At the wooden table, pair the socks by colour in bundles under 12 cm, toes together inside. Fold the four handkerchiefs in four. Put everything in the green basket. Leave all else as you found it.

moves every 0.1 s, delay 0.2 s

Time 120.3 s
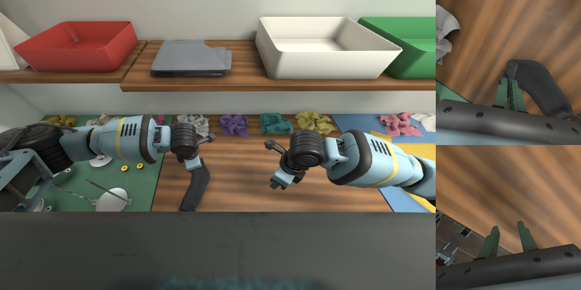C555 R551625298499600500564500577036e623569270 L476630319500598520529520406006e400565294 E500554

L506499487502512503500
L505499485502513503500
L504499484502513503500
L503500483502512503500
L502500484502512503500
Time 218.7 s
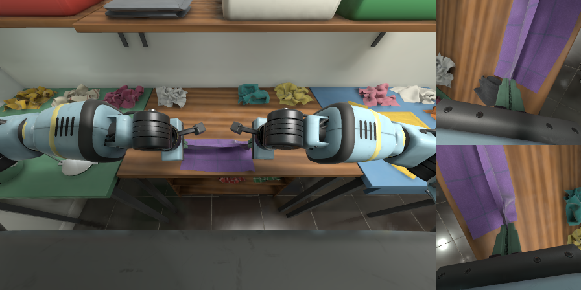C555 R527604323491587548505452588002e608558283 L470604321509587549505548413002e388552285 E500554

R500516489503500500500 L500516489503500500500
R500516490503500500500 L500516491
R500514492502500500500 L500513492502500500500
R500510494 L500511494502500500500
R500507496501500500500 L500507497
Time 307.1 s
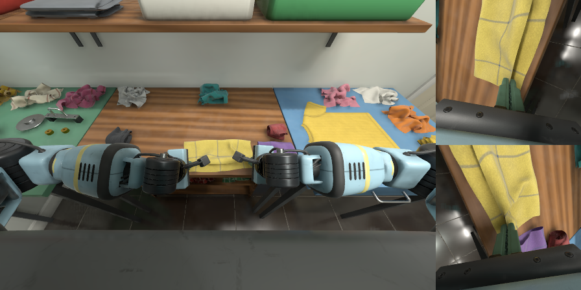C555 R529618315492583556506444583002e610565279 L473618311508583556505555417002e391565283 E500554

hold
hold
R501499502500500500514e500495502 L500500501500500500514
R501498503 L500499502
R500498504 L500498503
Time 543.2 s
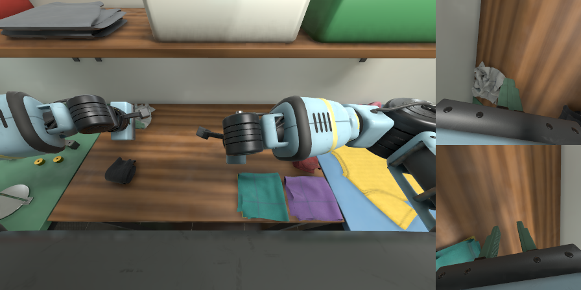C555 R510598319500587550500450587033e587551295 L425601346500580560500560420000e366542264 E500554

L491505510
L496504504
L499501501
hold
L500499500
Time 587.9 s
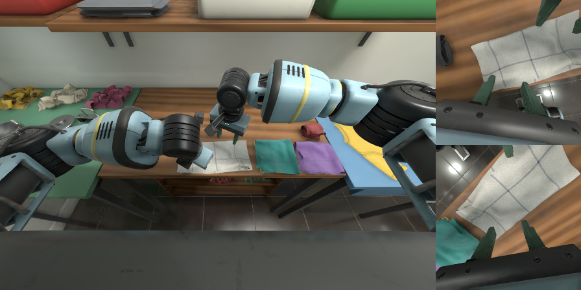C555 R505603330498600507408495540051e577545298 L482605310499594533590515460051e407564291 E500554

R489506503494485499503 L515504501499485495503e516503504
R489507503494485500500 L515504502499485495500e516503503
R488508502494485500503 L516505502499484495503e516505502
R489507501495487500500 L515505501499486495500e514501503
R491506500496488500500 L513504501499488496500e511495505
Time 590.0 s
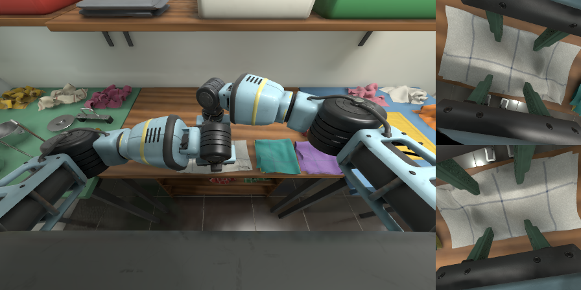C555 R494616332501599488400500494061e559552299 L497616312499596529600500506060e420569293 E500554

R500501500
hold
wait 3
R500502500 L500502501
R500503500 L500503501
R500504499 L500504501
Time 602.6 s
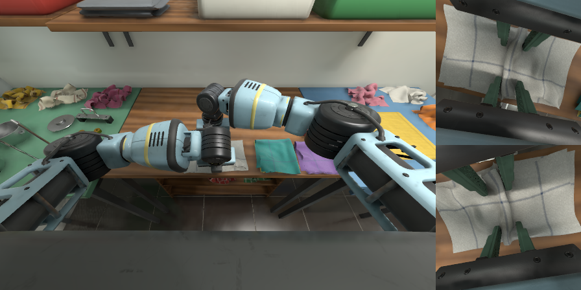C555 R494619332500599488400499494030e559555299 L497619313499596530600500505029e420571293 E500554

R501504500499500499497 L499504500499500500494
hold
R501504500500500500497
R501504500500500500500
R501505500499500499496 L499505500500500500494
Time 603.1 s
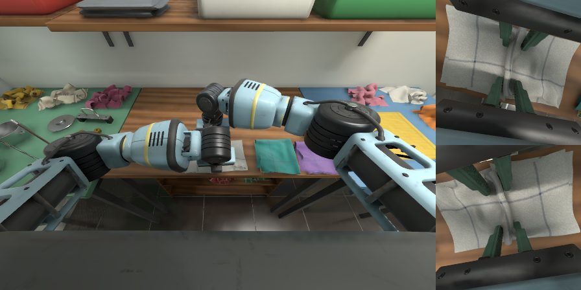C555 R494619332500599489400500494022e559554299 L497619313499596529600500505024e420571293 E500554

hold
R501504500500500500494 L499504500499500500494
R501504500500500500500
hold
hold
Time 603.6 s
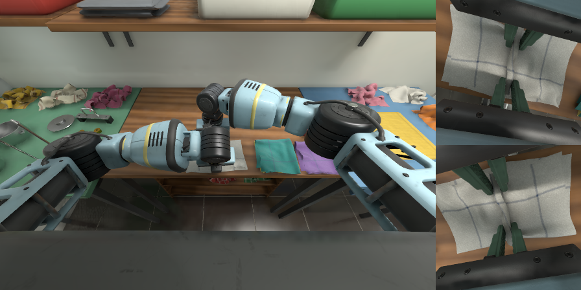C555 R494619332500599489400500494013e559555299 L497619313499596529600499505013e420571293 E500554

R502505500499500499493 L500505500500500501493
R502505500499500499493 L500505500500500501493
R501504500
R501504500500500500500
L500504499
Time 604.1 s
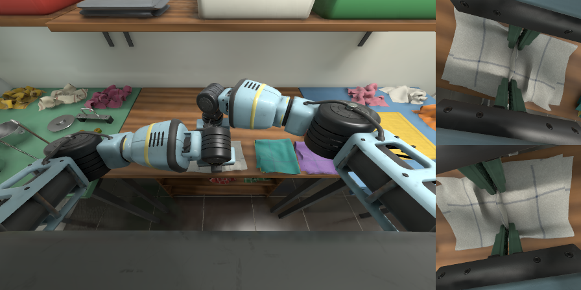C555 R494619332501599488400500494004e559555299 L497619313499595530600500505005e420571293 E500554

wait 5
R501505500 L500505500
hold
R501504500 L500504499
hold
hold
hold
L500505500
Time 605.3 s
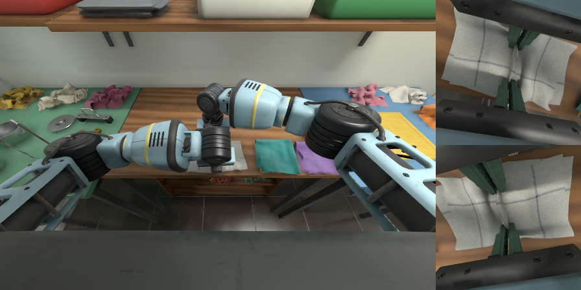C555 R494619332501599488400500494004e559555299 L497619313498595530600500505004e420571293 E500554

hold
L500504499
R500505500
hold
R501504500
L500505500
hold
hold
L500504499
hold
R501505500
L500505500
R501504500
L500504499
hold
hold
L500505500
hold
R500505500 L500504499
hold
hold
R501504500 L500505500
hold
hold
L500504499
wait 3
L500505500
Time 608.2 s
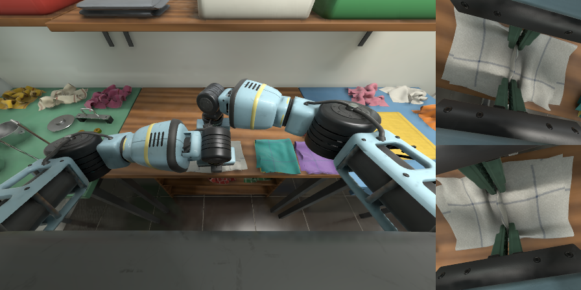C555 R494619332501599488400500494004e559555299 L497619313499595530600500505004e420571293 E500554

hold
R500505500
L500504499
hold
R501504500
L500505500
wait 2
R500503500 L500504500
R500502500 L500503499
R501501500 L500501499
R501499500 L500500500
R500497500 L500498500499500500495
R500496500500500500495 L500496500
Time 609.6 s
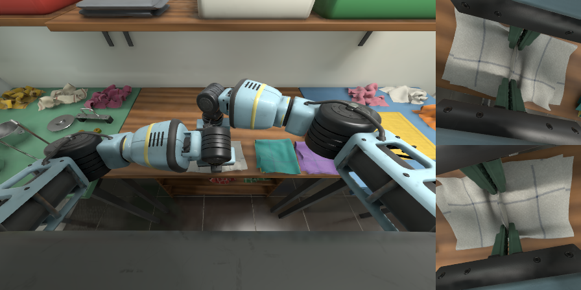C555 R495619331501599488400500494004e559554299 L497619313498596529600500505003e420571293 E500554

hold
hold
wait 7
R500496501 L500496499
R500491501 L500491499
R499485500500501500500 L500486500
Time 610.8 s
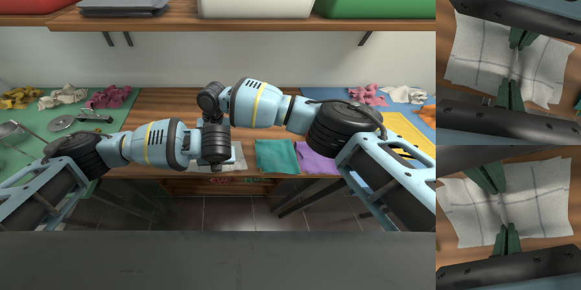C555 R495618331501599488400500494002e560554299 L497618313498596529600500505003e420570293 E500554

R500482500 L500482500500500499500
R500480501 L500479499
R500479501500501500500 L500478499e501487505
R500477500 L500478500e501479507
R500477501500501500500 L500478500e500475507
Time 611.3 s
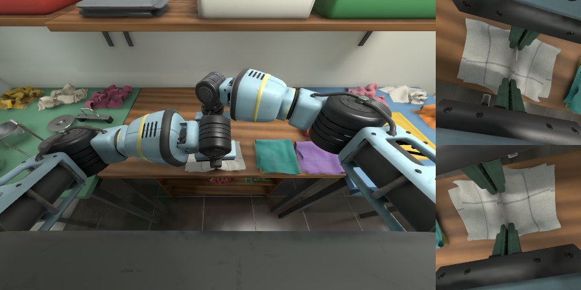C555 R494609332501599488400500495002e560549300 L497608313499596529600499505003e420566295 E500554

R500477501500501500500 L500478499e500478506
R499478500500501500500 L500477499500501500500e500477505
R500478500500501500500 L500477499e499475505
R500477501500502500500 L500477500500501500500e499477504
R501478501 L500478500499501500500e499477503
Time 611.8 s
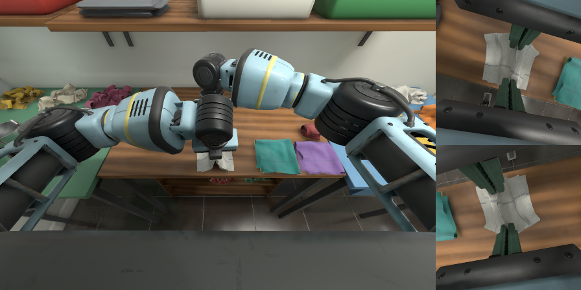C555 R494596332501599488400500496002e561543300 L497596313499595530600499504003e420553298 E500554

R500478501500501500500 L500478500499502500500e498474502
R500480500500502500500 L499480499e498479501
R500483500 L499483499500501500500
R500487501500501500500 L500487500500501500500
R500491501 L500491500500501500500
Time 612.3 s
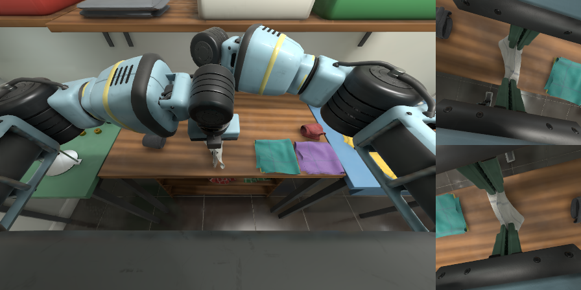C555 R495585332500599488400500500002e561537300 L496585313500596529600500502003e419542299 E500554

R500495501 L500495499
hold
hold
hold
hold
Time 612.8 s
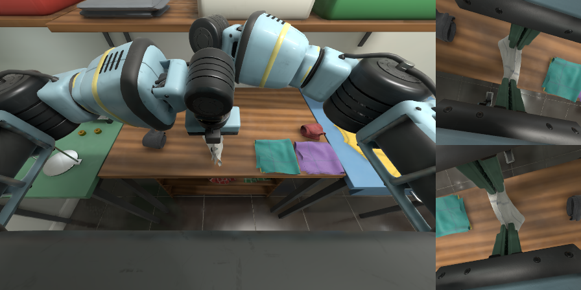C555 R495581332500599488400500500002e561536300 L496581313500595530600500501003e419541299 E500554

hold
hold
hold
hold
hold
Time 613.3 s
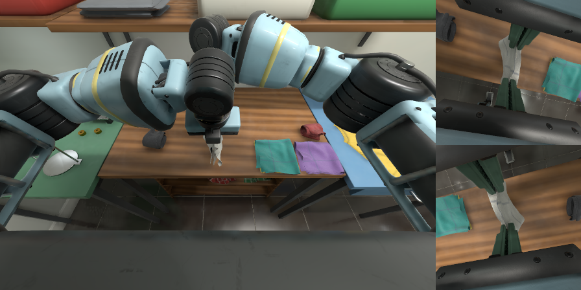C555 R495581332500599488400500500002e561536300 L496581313500595530600500501003e419541299 E500554

hold
hold
hold
hold
R501497499 L501496499e501494500
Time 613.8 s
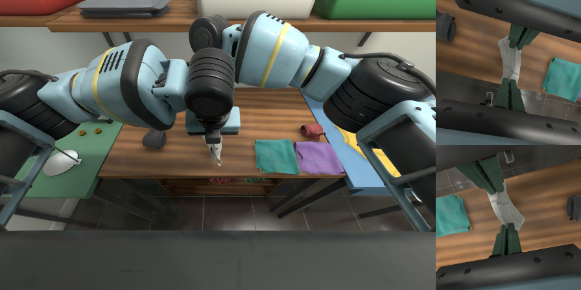C555 R495581332500599488400500500002e561536300 L496581313500595530600500501003e419541299 E500554

R502492498 L502492499499501500500e502487500
R503490498 L503490499e502484500
R503492498 L503491499e503486500
R501495499
R500498500 L500498500
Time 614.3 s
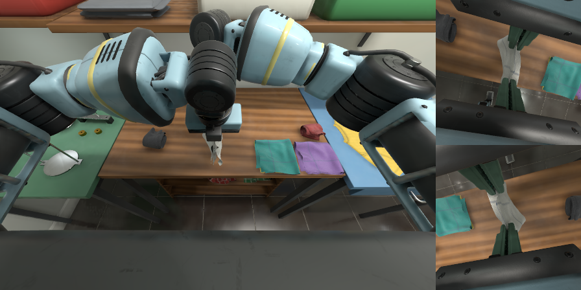C555 R496579331500599488400500500002e562534300 L497578313500596529600500500003e420535299 E500554

hold
hold
hold
hold
hold
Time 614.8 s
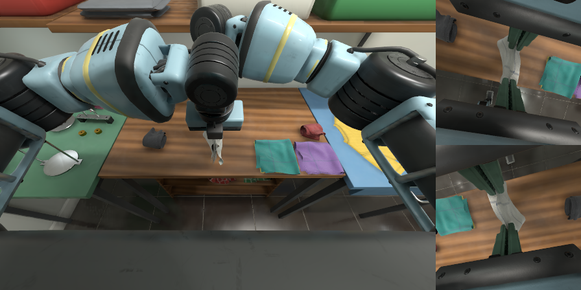C555 R496578331500599488400500500002e562534300 L497577312500596529600500500003e420535299 E500554

hold
hold
hold
hold
B500498500
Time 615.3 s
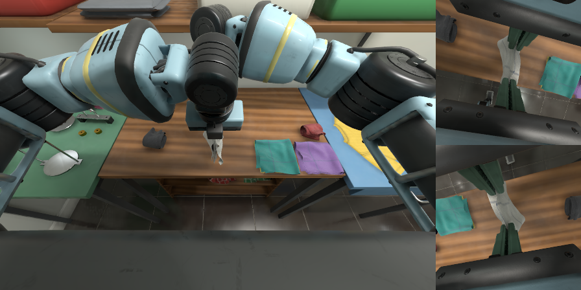C555 R496578331500599488400500500002e562534300 L497577312500596529600500500003e420535299 E500554

B500494500
B500489500
B500485500
B500481500
B500477500
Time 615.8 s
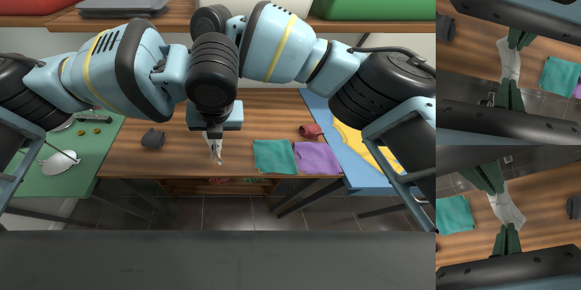C555 R496578331500599488400500500002e563534300 L497577312501596529600499500003e421535299 E500554

B499473500
B499470501
B500468501
B500466500
B499464500
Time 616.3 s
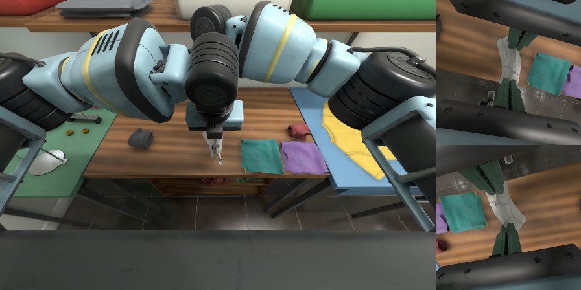C555 R496578331500599488400500500002e564534300 L497577312500596529600500500003e422535299 E500554

B499463500
L501500499 B499463500
B500464500
B500465501
B499467501
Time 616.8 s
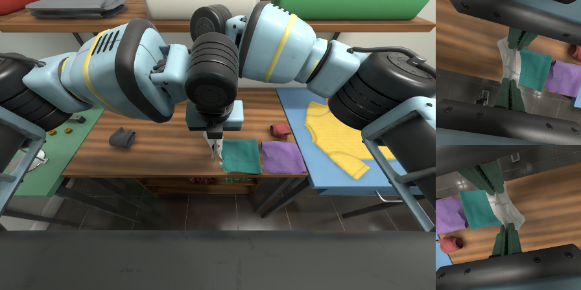C555 R496578331500599488400500500002e564534300 L497577312500596529600500500003e422535299 E500554

B499469500
R500499499501500500500 B500472500
B500475500
B500478500
B499482500
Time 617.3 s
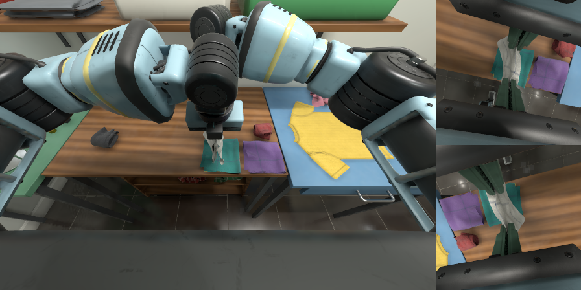C555 R496577331500599489400500500002e564534300 L497577312500596529600500500003e421535299 E500554

B499487500
B500492500
hold
hold
hold
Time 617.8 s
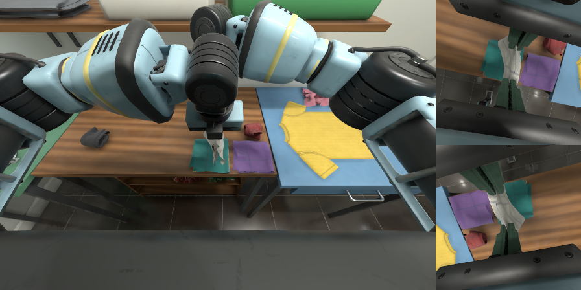C555 R496577331500599489400500500002e562534300 L497577312500596529600500500003e420535299 E500554

hold
hold
hold
hold
hold
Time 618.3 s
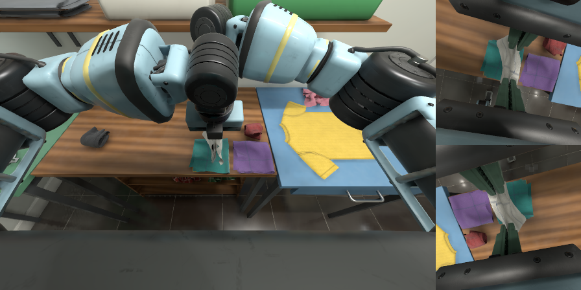C555 R496578331500599488400500500002e562534300 L497577312500596529600500500003e420535299 E500554

hold
hold
hold
hold
hold
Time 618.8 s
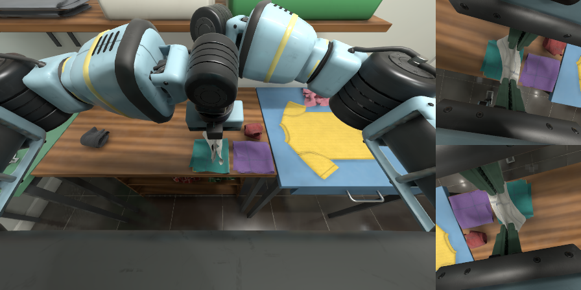C555 R496578331500599488400500500002e562534300 L497577312500596529600500500003e420535299 E500554

hold
hold
hold
R501504501500500501500 L501504501500500501500
R502509502500500502500 L501509502500500503500
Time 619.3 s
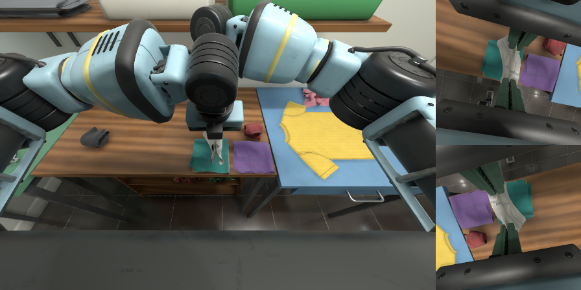C555 R496578331500599488400500500002e562534300 L497577312500596529600500500003e420535299 E500554

R503513503499500504500 L503513503500500504500
R505515502499500505500 L505515503500500505500
R507517501500500506500 L508517502500500506500
R509517501500500506500 L509517501500500506500
R510514500500500505500 L510514500500500505500
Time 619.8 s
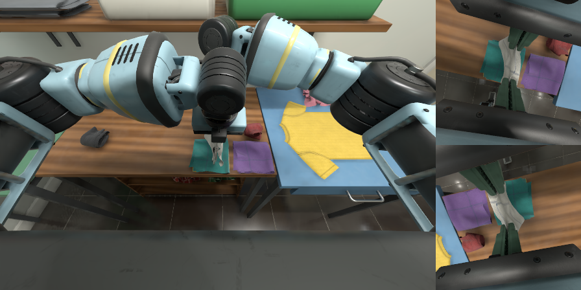C555 R498584332494599488400494500002e568540300 L499583314494596529600507500003e426537300 E500554

R510512500500500505500 L510511500500500504500
R509509500500500504500 L509508500501500503500
R507506500500500502500 L507506500501500503500
R503502500500500501500
hold
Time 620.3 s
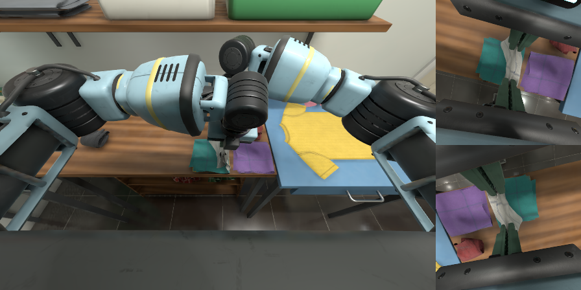C555 R503590332485598488401485500002e576545299 L504590314486594530599515500003e435539301 E500554

hold
hold
hold
hold
B500496500
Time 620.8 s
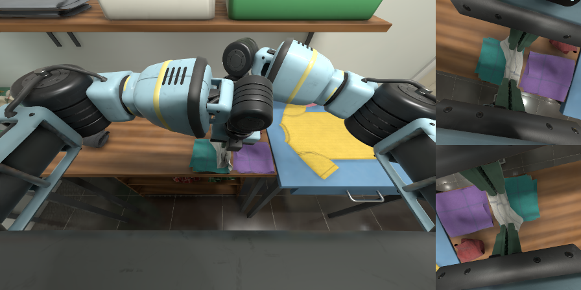C555 R503591332485598488401485500002e577545299 L505590314485594530599516500003e435539301 E500554

B500488500
B501480500
B501474499
B501470499
B501470500
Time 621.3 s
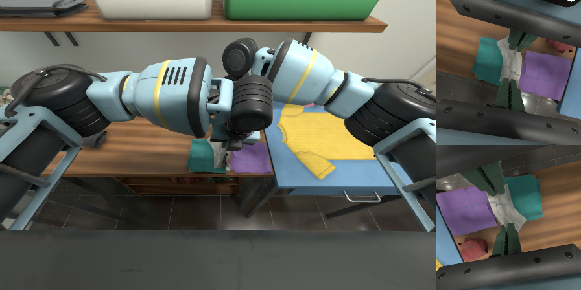C555 R503591332485598488401485500002e579545299 L505590314485594530599515500003e437539301 E500554

B501471500
B501476500
B500482500
B500490500
R498500499
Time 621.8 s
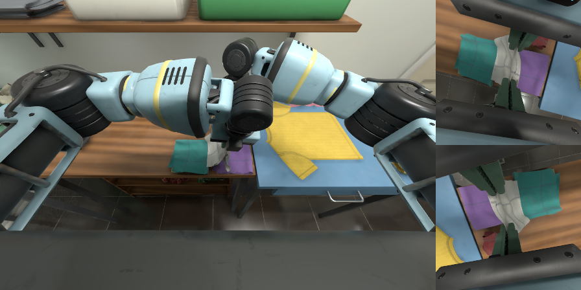C555 R503591332484598488401484500002e577545298 L504590314485594530599516500003e435539300 E500554

hold
hold
hold
hold
hold
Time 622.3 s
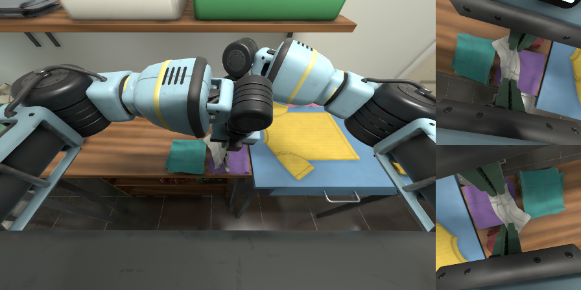C555 R503591332485598488401485500002e577545298 L505590314485594530599516500003e435539301 E500554

hold
hold
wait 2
R502502500500500501500 L502502500500500501500
R505505500500500502500 L505505499500500502500e509493500
R508507499500500503500 L508507499500500503500e514489499
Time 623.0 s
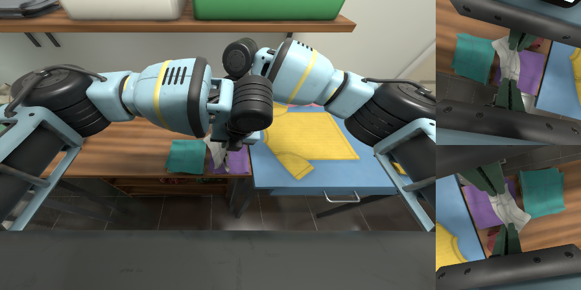C555 R503591332484598488401484500002e577545298 L505590314485594530599516500003e436539301 E500554

R510509499500500504500 L510508500500500504500e516494499
R511510500500500505500 L511510500500500504500e518501499
R511513499500500504500 L511513499499500504500e519505499
R511510500500500504500 L512511500500500504500
R512512499500500504500 L511512500500500504500
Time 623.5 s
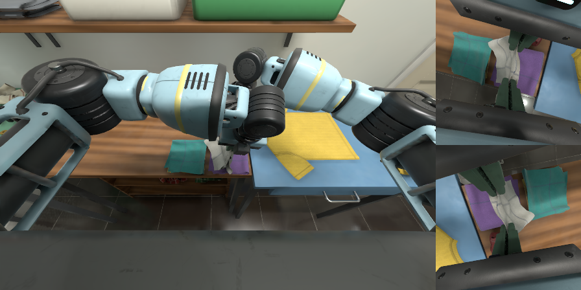C555 R508595332478597488403478500002e585550296 L509595313479593529598522500003e445537300 E500554

R512512500500500504500 L511512500500500503500
R511513500500500503500 L512512500500500503500
R511513500500500503500 L511512500500501503500
R511512500500500503500 L510513500500501503500
R510514500500500503500 L510514500500500503500
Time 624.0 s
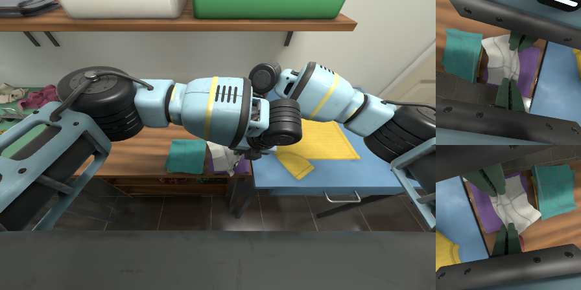C555 R514601331471595488404471500002e593555292 L516601313472592529596529500003e455540298 E500554

R509514500500500504500 L509514500501500504500
R508514500500499504500 L508514500501500504500
R508514500500500503500e508506493 L508514500500500503500
R506514500500500502500e506504495 L506513500500500502500e510515494
R504512500500500502500 L504512500e506517496
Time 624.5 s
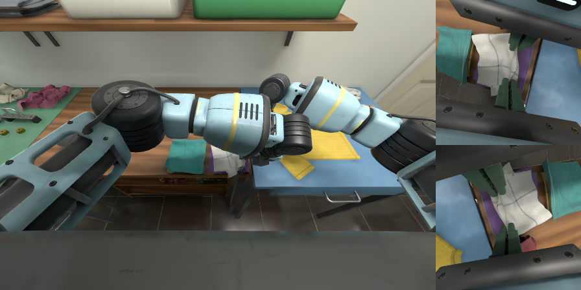C555 R520609331465593488406465500002e598560288 L521609313466589530594535500003e464545295 E500554

R503511499 L502511500500500501500e504514497
R502506500 L502506500e504510497
R501503500 L501503500e502507498
L500501500
R500501500
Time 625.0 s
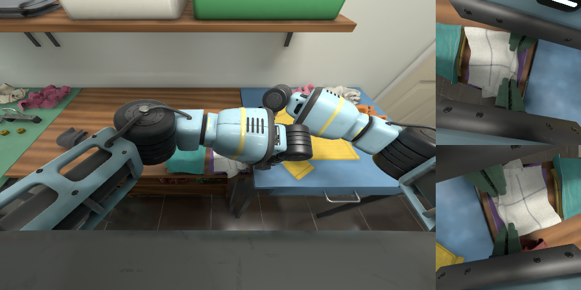C555 R521615332463592488407463500002e599562287 L523615313465589529593537500003e466552293 E500554

hold
R500499500 L500499500
R498495500 L498495500
R496490500500500498500 L496490500500500498500
R494484500500500496500 L494484499499500497500
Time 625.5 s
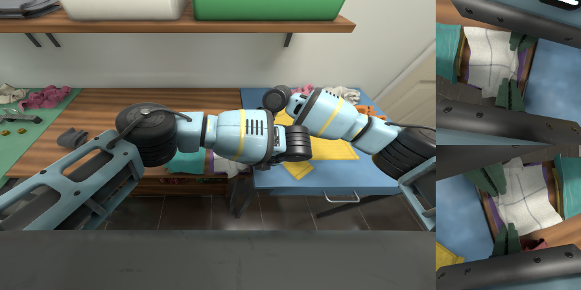C555 R521615332463592488407463500002e599562287 L522614313465589530593537500003e465552294 E500554

R492479500500500496500 L492480499499500496500
R491477499500500496500 L491477500500500495500e482482508
R489476499500500495500 L490476500500500495500e482474508
R487474500500500494500 L489474499500500495500e479477507
R486474499500500494500 L488474499500500494500e477483506
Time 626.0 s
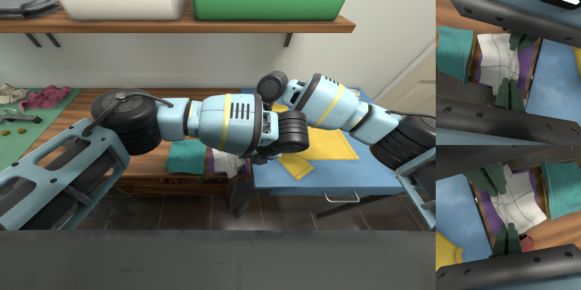C555 R517604331471595488404471500002e594556292 L518603313472592529596529500003e456544298 E500554

R486475499500500494500 L488475499500500494500e479476504
R486476499500500494500 L488476499499500495500e479475503
R488476499500500496500 L488476499499500496500e480482502
R491478499500501497500 L488477498500500497500
R494477499500504499500 L487477498500503499500
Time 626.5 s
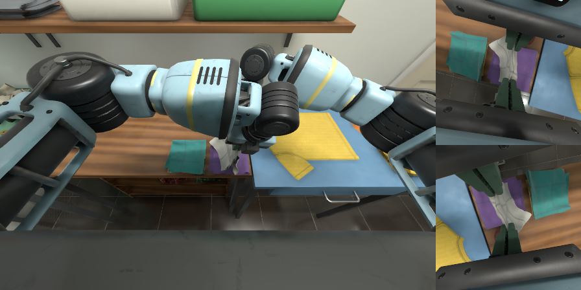C555 R510590331481597488402481500002e585546297 L512589312482594529598519499003e444533300 E500554

R496479497500507500500 L487479497500507500500
R497479495500512501500 L487480497500512501500
R497480495500516502500 L487481497500517502500
R497482495500518502500e510490497 L488483497500519502500
R498484495500518502500 L489484497500518502500
